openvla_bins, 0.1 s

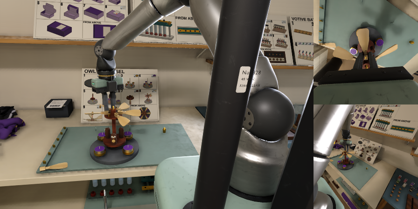R -187 15 788, 0 95 31, 78 -20 59, 18. Camera 1295, 4 -93 -36

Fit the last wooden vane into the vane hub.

128 125 126 128 130 129 59
